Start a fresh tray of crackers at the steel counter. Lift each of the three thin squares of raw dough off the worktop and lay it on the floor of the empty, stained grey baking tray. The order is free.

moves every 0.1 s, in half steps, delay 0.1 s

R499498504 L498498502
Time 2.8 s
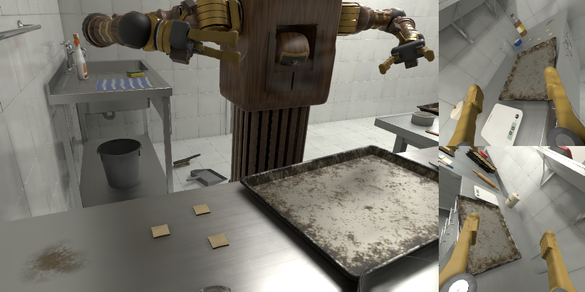C524 R508519410597516482490458410100e411513487 L626532467449518416425540553100e669506590

R498496502
R501490496501504496500
R504484481504510489500
R506474460507520482500
R506470438510530478500
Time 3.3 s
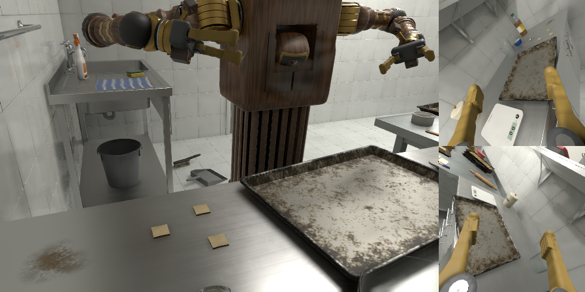C524 R508517408597513479486460410100e411513486 L626532467449518416425540553100e669506589

R503470416515542474500e517466431
R495478395523552473500e520462427
R486498380530562478500e523462424
R472526371540570484500e527466419
R460562371549576492500
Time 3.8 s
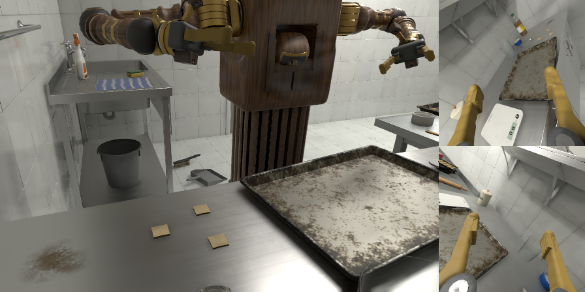C524 R509514389587502451453476415100e412510480 L626532467449518416425540553100e669506589

R450604384560576504500
R445640409569574517500
R441664442577566529500e543470410
R439676480581558537500e546474413
R442680516582548541500e546478415
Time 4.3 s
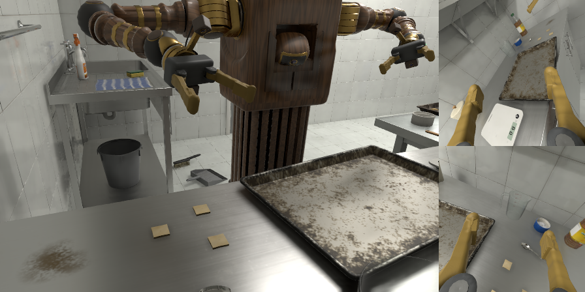C524 R500537368555534423418502443100e416506469 L626532467449518416425540553100e669506589

R448668547580538543500e547482419
R457646568575528540500
R464620577566518536500
R472590573555512530500
R479562559541506522500
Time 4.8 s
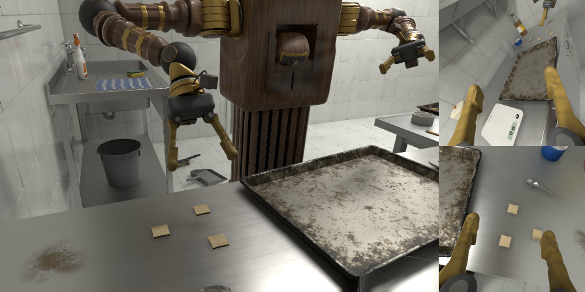C524 R491567377524579443407502464100e421504461 L626532467449518416425540553100e669506589

R487534539525504513500
R492516522
hold
R497500507502500502500
hold
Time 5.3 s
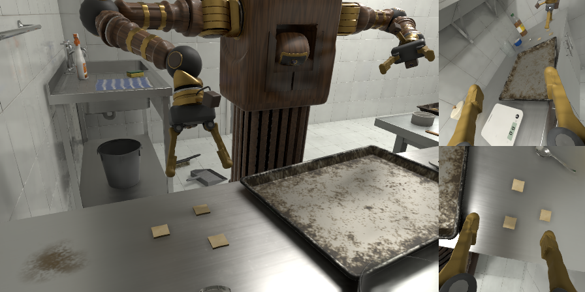C524 R489574383516588455406500466100e423503458 L626532467449518416425540553100e669506589

hold
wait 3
R497498507
R495498507
hold
hold
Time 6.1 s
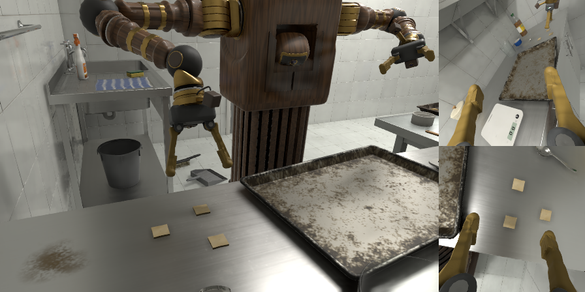C524 R489573383516588455406500466100e423503458 L626532467449518416425540553100e669506589

hold
R501516496500500500472
R503534485500500500460
R505556476500500500460
R507568474500500500463
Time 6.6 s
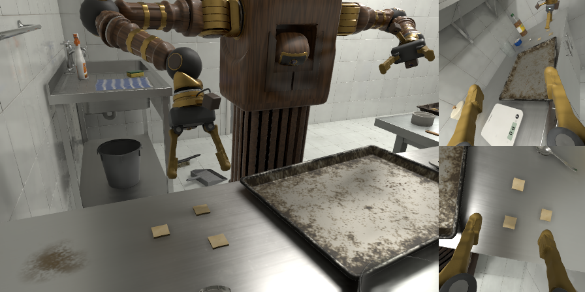C524 R489575382516588455406500466085e424503457 L626532467449518416425540553100e669506589

R506566478
R504558487
R501538494 L497498507
hold
hold
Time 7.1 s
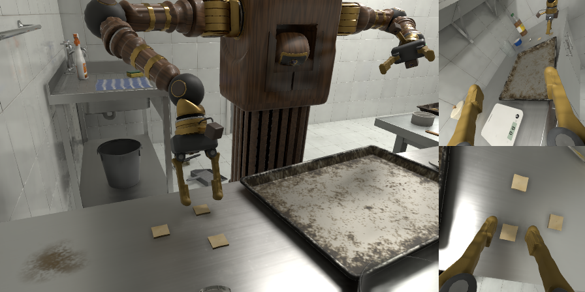C524 R491587377516588455406500466048e429504450 L626532467449518416425540553100e669506589

hold
hold
hold
R497504505
R497508505
R495512505
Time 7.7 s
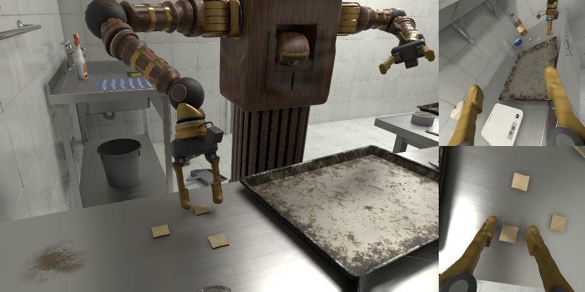C524 R491588377516588455406500466048e429505450 L626532467449518416425540553100e669506589

R495514505e524512477
R495514505
R495514505
R497514505
R499514504
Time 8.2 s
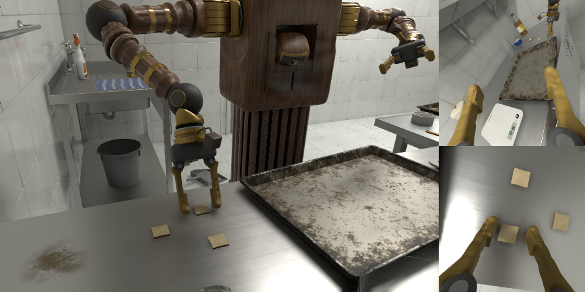C524 R490591377516588455406500466048e429506450 L626532467449518416425540553100e669506589

R499514506
R499498504500500500500 L498498502500500500500
hold
hold
hold
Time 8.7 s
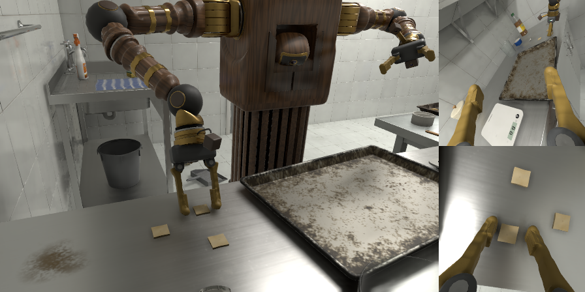C524 R490592377516588455406500466048e429506450 L626532467449518416425540553100e669506589

hold
hold
R499500504500500500489
R499502506500500500474
hold
hold
